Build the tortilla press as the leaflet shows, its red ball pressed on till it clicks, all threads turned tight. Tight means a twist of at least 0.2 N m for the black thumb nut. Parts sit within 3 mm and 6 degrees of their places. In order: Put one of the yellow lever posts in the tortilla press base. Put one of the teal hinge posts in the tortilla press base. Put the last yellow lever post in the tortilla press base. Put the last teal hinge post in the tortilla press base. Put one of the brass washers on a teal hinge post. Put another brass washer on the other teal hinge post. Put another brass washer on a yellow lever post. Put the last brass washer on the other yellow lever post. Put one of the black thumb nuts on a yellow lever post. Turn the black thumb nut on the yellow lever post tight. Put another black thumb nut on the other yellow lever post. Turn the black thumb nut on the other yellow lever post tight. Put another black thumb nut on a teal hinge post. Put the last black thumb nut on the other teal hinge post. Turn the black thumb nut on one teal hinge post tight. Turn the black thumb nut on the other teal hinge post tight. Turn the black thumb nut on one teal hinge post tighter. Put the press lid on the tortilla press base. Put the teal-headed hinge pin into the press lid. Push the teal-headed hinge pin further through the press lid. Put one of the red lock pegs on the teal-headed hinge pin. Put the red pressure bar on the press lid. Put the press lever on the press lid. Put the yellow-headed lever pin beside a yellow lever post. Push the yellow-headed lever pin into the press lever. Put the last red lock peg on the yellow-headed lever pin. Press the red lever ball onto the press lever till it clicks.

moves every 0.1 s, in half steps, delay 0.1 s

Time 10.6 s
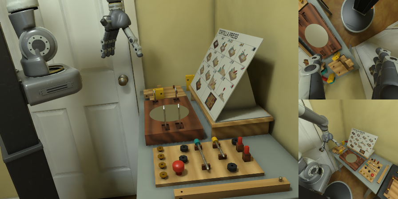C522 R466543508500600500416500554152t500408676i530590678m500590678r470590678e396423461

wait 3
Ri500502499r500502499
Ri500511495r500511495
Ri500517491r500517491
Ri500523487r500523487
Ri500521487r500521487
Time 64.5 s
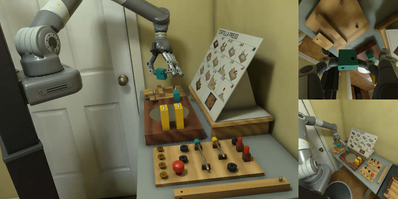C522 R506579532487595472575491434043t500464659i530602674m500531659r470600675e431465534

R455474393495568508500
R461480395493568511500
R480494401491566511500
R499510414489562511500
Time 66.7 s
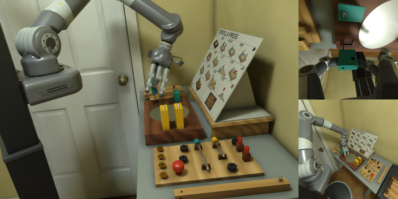C522 R496584500460591488508490401043t500464659i530602674m500531659r470600675e444466527

hold
hold
R500514498
R500530498
R502544500
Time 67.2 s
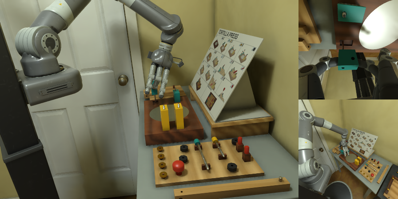C522 R496587500460591488508490401043t500464659i530602674m500531659r470600675e445468528

R502550500
R500542500
R500526500
R498516500
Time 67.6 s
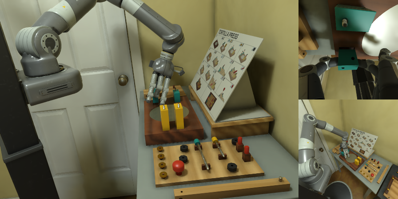C522 R496596500460591488508490401043t500464659i530602674m500531659r470600675e448473530

R498512500
R500512498
R500514498
R500514500
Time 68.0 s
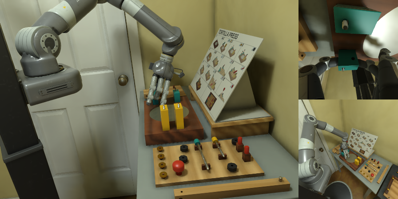C522 R496598500460591488508490401044t500464658i530602674m500531659r470600675e449474530

Rt500517493m500473488r500499500
hold
hold
R504506500496498500500r500497501
R506500501494494499500
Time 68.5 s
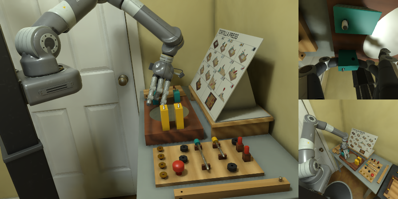C522 R496598500460591489508491401044t500464658i530602674m500531658r470599675e449474530

R504500504494494499500m500474489r500496501
R502500504
R500502504498504500500
R497502506498510502500
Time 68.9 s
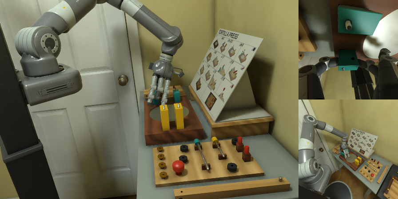C522 R496597500461591486510489401044t500464658i530602674m500531659r470594676e447474531

R494502504498510502500
hold
R496502502500494500500
R496502500500488500500
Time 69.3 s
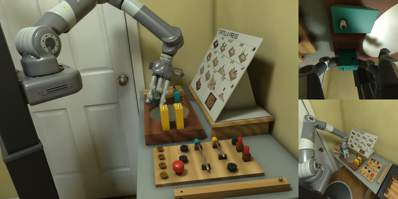C522 R496597500460591487505488401044t500464658i530602674m500531659r470594676e448474531

R496502498498488500500
R498502496498494500500
R498502496500504500500
R500502496500512500500
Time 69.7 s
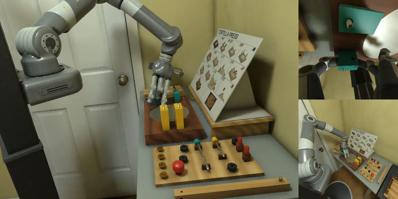C522 R496597500461591485511488401044t500464658i530602674m500531659r470594676e447474531

R502502496498512500500
R504500500
R504500500500494500500
R504500502500488500500
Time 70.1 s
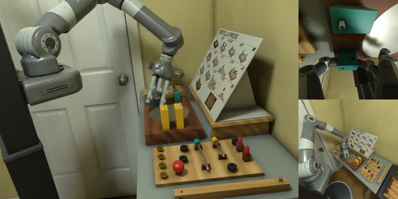C522 R496598500460591487505488401044t500463659i530602674m500530659r470594676e448475531

R502502502500494500500
R498502502500502500500
hold
hold
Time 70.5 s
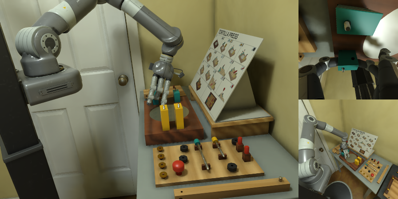C522 R496598500461591486508488401044t500463659i530602674m500530659r470594676e448475531

R498500500
R498502500
R500506502
R500508502
R500508502
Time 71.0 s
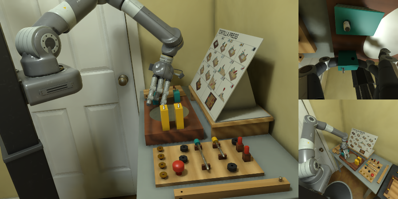C522 R496599500461591486508488401044t500464659i530602674m500531659r470594676e448475531

hold
R500500500
hold
hold
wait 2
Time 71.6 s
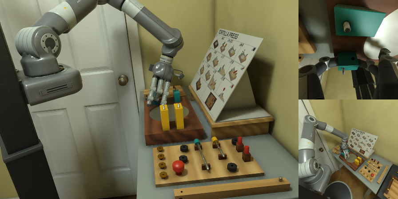C522 R496599500461591486508488401044t500464658i530602674m500531659r470594676e448475531

hold
Rt500514495i500506497m500478492
R500498500t500506498i500502499m500491497
Rt500499501i500499500m500500501
R500496500t500498503m500501500
R500484500t500497505m500502500
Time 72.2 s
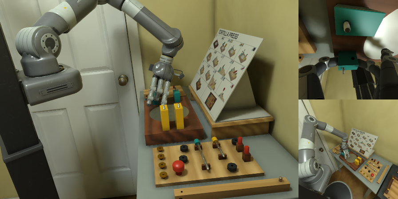C522 R496599500461591486508488401047t500462660i530601674m500532660r470594676e448475531

R500472500t500496507m500503502
R498468500t500494510i500511493m500509512r500513494
R498472502i500516490m500509512r500520489
R500484500t500499502i500516489m500505508r500517490
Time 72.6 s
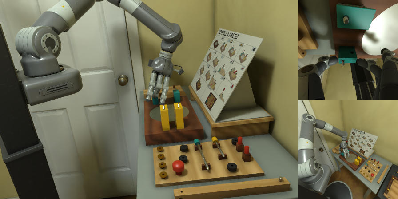C522 R495593500461591486508488401059t500456668i530606671m500539667r470600673e446472530

R502494500i500513490r500516489
Rt500499499i500509492r500511492
Rt500501498r500509494
R500498498t500504497i500504496m500496494r500507495
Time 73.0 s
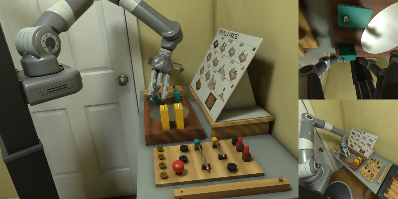C522 R496592500461591486508488401063t500455670i530621660m500542671r470619661e446470530

R500482498t500513489m500488489
R497468490498502500500t500512489m500489490
R489466461498506496500m500490494
R480474427498510494500m500493498
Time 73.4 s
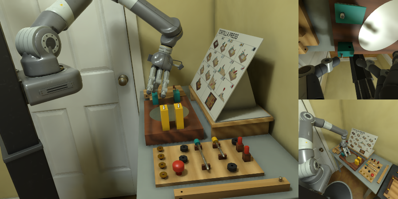C522 R495586497462591486506487401039t500467659i530624657m500530661r470623658e444466528

R476486400497512492500t500502498
R475496386497514490500t500502500
R474502382497516490500t500497504
R476502382497518488500t500504501
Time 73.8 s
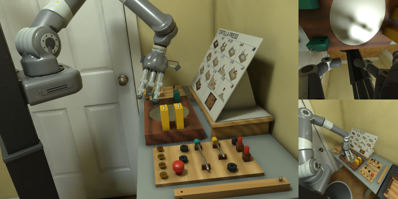C522 R489585473467594489494486401032t500469658i530625657m500525660r470623658e445460521

R480504381495522484500e526492472
R484504381495526482500e531494467
R490504380496530480500r500502498e542494454
R494506378496534480500t500501500e549494442
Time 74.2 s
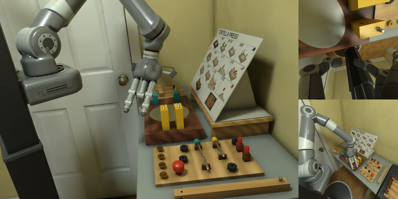C522 R486586446477597492473486405029t500473658i530625657m500525660r470623658e453458512

R500508378498538478500e555496431
R506510381500538478500e558500421
R514516382501534482500
R525524386501528484500
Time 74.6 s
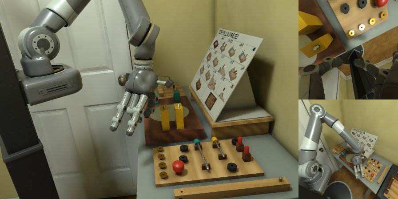C522 R487589420490599497446492416029t500473658i530625657m500525660r470623659e467458494

R537530389501524486500
R544534396501520488500
R543538412499514490500
R536540431499510492500
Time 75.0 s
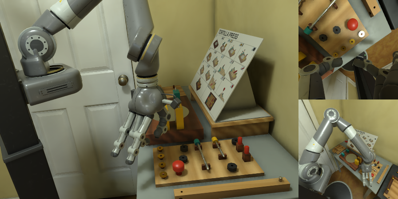C522 R494595399497600500434498425029t500473658i530625657m500525660r470623659e477464478

R521540462500506496500
R507538489
R504522502
R502506504
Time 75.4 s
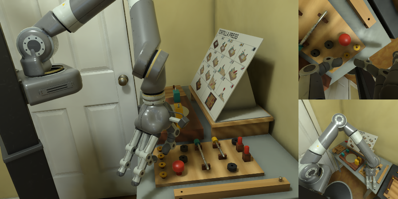C522 R498604392499600500431499427029t500473658i530625657m500525660r470623659e484473468

R500500502
hold
hold
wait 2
R502512500t500505500m500495500r500502498
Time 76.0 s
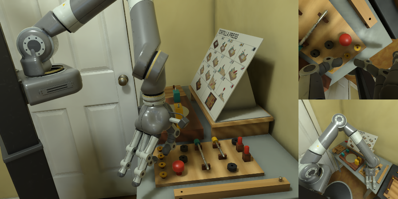C522 R498604392500600499431499427029t500473658i530625657m500525660r470623659e484473468

R502526502
R500532502m500495500
R500528500t500504500m500495500
R500516500m500495500
